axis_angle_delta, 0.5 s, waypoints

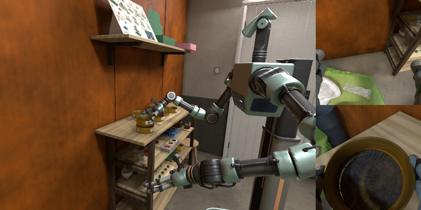R 659 -126 87, 64 50 -59, 59 -80 -4, 122, tips 0 -72 147, 12 67 148, -12 67 147. L 479 376 -2, 73 -43 -53, -52 -85 -3, 126, tips 0 75 145, 12 -74 147, -12 -74 147. Base. Camera 412 1005 449, 14 -96 -22, -99 -15 4

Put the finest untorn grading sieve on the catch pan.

right position: 0.0 0.0 -0.4; rotation: -0.84 -0.53 0.07 0.2; gripper: 10.7; thumb: 0.0 1.1 0.3; index: 0.0 -1.1 0.3; middle: 0.0 -1.3 0.3
left position: 0.0 0.0 0.0; rotation: 0.73 -0.68 -0.08 0.1
base: 0.0 0.0 0.0
